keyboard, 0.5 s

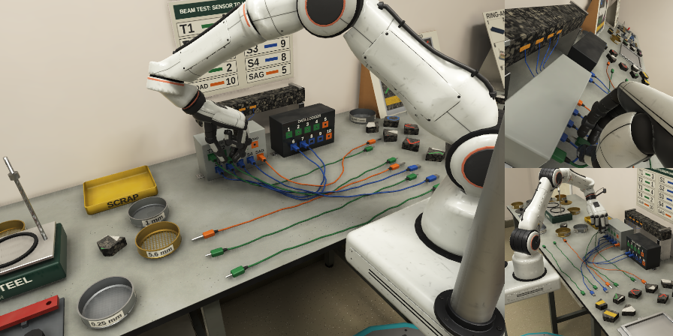R -107 444 879, -1 100 3, 91 0 41, 9, tips 20 51 176, 34 81 178, 8 81 178, -15 61 80, -31 59 72. Base. Camera 539, -4 49 87, 100 9 0

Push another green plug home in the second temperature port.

> a6 w15 k1 q2 x9
